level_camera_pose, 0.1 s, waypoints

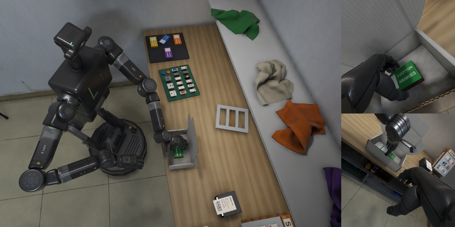R -172 1262 354, 4 100 1, 98 -4 18, 79, tips 15 0 124, 21 94 126, 4 94 125, -13 94 122, -28 95 107. L 96 1397 488, 0 100 0, -99 0 -12, 69, tips 15 -4 125, 21 -88 125, 4 -88 125, -13 -89 122, -28 -91 108. Base. Camera 2234, 3 88 47, 100 -3 0
R457816338504600501598496518079t500500500i500500500m500500500r500500500l500500500 L524849372500600500401500488069t500500500i500500500m500500500r500500500l500500500 B500500500

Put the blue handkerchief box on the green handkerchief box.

R457816338504600501598496519079m500501500 L524840372500600500401500488068 B500501500
